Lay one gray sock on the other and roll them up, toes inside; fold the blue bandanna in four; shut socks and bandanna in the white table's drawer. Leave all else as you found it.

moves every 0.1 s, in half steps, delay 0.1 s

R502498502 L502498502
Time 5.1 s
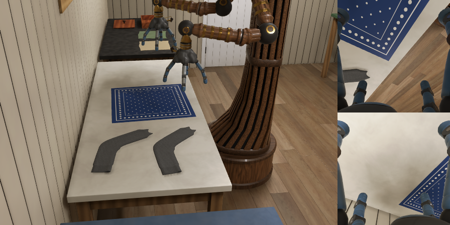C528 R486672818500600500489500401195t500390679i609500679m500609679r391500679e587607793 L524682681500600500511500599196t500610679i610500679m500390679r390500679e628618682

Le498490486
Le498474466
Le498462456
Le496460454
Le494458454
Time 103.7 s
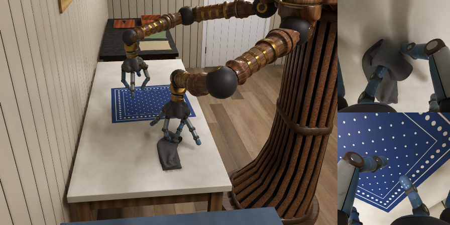C528 R457694684509600500400509504040t500471679i646500657m500530679r354500657e530611753 L507718597491599489564514575044t500530679i640500663m500467679r354500658e546613512

Li503500497m500499500
Lm500501500
Li501500499m500502500
L502492502m500503500
L502480502
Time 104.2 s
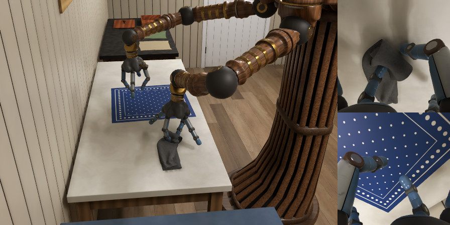C528 R457694684509600500400509504040t500471679i646500657m500530679r354500657e530611753 L507717597491599489564514575044t500530679i646500657m500467680r354500657e546613512

L502472500m500502499e496482499
L502470498m500502499e496480499
L502468498496502503500e494480501
L504462499495502507500e491476505
L504454497489504511500
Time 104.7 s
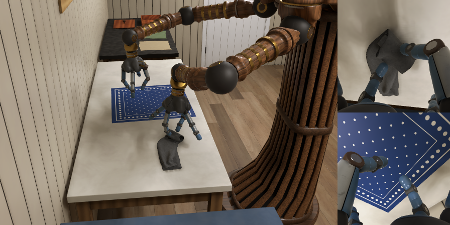C528 R457694684509600500400509504040t500471679i646500657m500530679r354500657e530611753 L507710597490599488565516575041t500530679i646500657m500470679r354500657e546608511

L503446494482506515500
L503458496483504512500
L504482499
hold
hold
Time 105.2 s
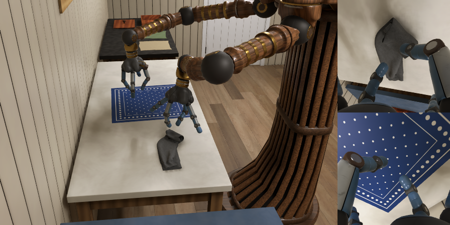C528 R457694684509600500400509504040t500471679i646500657m500530679r354500657e530611753 L507700595480596479565529570041t500530679i646500657m500470679r354500657e542601513

hold
L502498500
L500498500
hold
L502500500
hold
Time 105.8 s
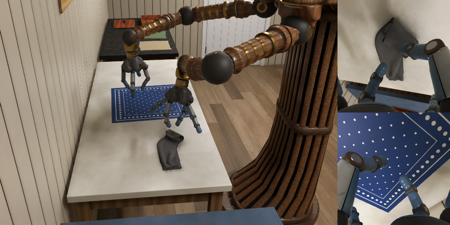C528 R457694684509600500400509504040t500471679i646500657m500530679r354500657e530611753 L507700595480596479565529570041t500530679i646500657m500470679r354500657e542601514

hold
L504504503t500499500
L513532519502496500500t500493500m500506500e488522520
L522560531502494498500t500489500m500511500
L518560526t500497498i498500502m500505498r501500501
L510546513500498500500t500498500i500500501m500502500
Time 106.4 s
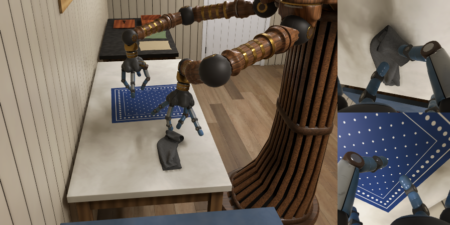C528 R457694684508600500400508504040t500471679i646500657m500530679r354500657e530611753 L509708599482596479563528572029t500524679i646500657m500475679r354500657e540606517

L504538503t500497500m500504500
L504536499t500497499m500504499e501522506
L502520500t500499500m500501500r500500499e499508504
Lt500499500m500502500
Lt500496499i499500500m500506498r501500501
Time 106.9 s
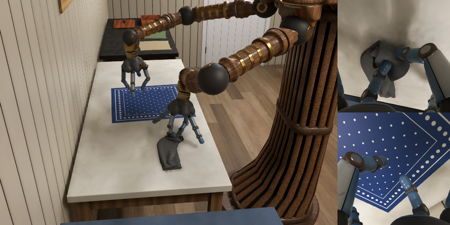C528 R457694684508600500400508504040t500471679i646500657m500530679r354500657e530611753 L510718600482596478563528573021t500519678i645500659m500479678r355500659e540613520

Lt500494497i495500504m500511495r503500502
L502502500502500500500t500493497i492500506m500512494r506500505
Lt500496498i493500505r508500506
Li496500503r508500506
Lt500498499i499500501r507500505
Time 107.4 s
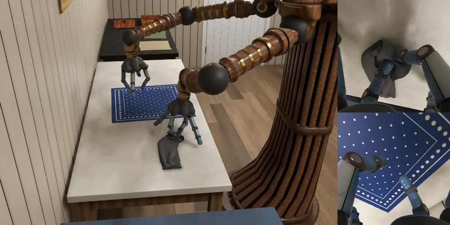C528 R457694684509600500400509504040t500471679i646500657m500530679r354500657e530611753 L510718600482596479563528573007t500514676i631500669m500487675r363500665e540613519

Lr507500505
Li500500499r506500504
Lr503500502
Lt500497499i499500501
Li493500504
